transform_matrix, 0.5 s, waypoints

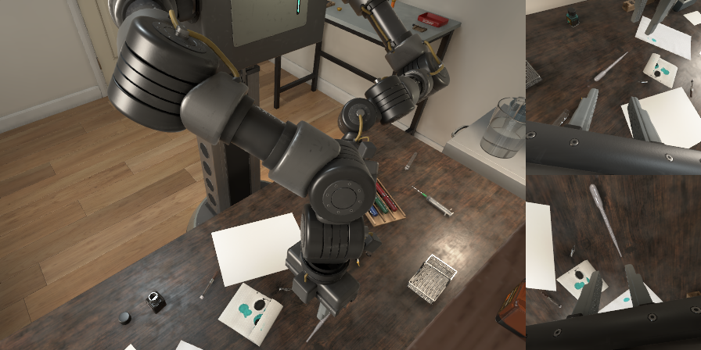R 618 -271 122, 0 0 -100, 100 4 0, 34. L 513 -100 127, 50 -56 -66, -73 -68 3, 44. Base. Camera 786 -502 707, -57 42 -71, 59 81 0
right matrix: -0.041 0.999 0.000 0.618 0.999 0.041 -0.004 -0.271 -0.004 0.000 -1.000 0.122; gripper: 0.034
left matrix: 0.462 -0.735 0.496 0.513 -0.472 -0.678 -0.564 -0.100 0.750 0.026 -0.660 0.127; gripper: 0.044
base: 0.000 0.000 0.000

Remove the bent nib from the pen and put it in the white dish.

right matrix: -0.041 0.999 0.001 0.617 0.999 0.041 -0.003 -0.273 -0.003 0.001 -1.000 0.122
left matrix: 0.462 -0.735 0.497 0.513 -0.473 -0.678 -0.563 -0.102 0.750 0.025 -0.661 0.127
base: 0.000 0.000 0.076
